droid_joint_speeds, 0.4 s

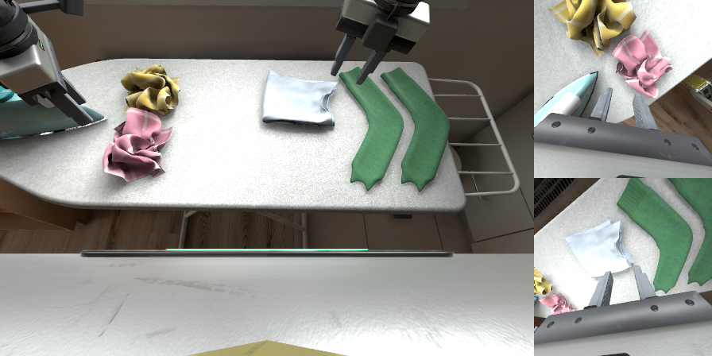R joints 94 43 -100 101 -83 74 -108, 449 -143 997, 0 17 -98, -26 -95 -17, 37. L joints 102 71 -109 118 90 -81 -14, 374 308 992, 0 -1 -100, -86 -50 1, 37. Torso joints 475. Base. Head 0 66. Camera 99 0 1325, 41 0 -91, 0 -100 0

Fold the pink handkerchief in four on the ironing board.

[0.00, 0.00, 0.00, 0.00, 0.00, 0.00, 0.00, 0.66, -0.06, -0.07, 0.02, -0.06, -0.03, 0.05, -0.50, 0.69, 0.000, 0.000, 0.000, 0.000, 0.00, 0.00]
